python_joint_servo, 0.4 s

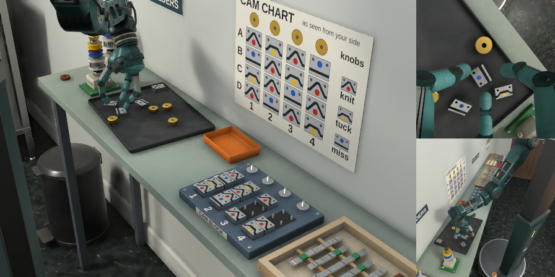R joints -86 30 51 -22 -108 -64, 113 386 53, -24 -10 -96, -78 61 13, 47, tips 0 -32 152, 28 16 153, -28 16 152. Torso joints 824. Base. Camera 462 -976 729, -7 86 -50, 100 7 -1
arm.servo_j([-1.496, 0.524, 0.890, -0.379, -1.888, -1.114])
arm.gripper.move(0.047)
arm.move_thumb(0.000, -0.032, 0.152)
arm.move_index(0.028, 0.016, 0.153)
arm.move_middle(-0.028, 0.016, 0.152)
torso.move(0.824)
base.move(0.000, 0.000, 0.000)

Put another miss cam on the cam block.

arm.servo_j([-1.513, 0.543, 0.828, -0.340, -1.870, -1.024])
arm.move_middle(-0.028, 0.016, 0.153)
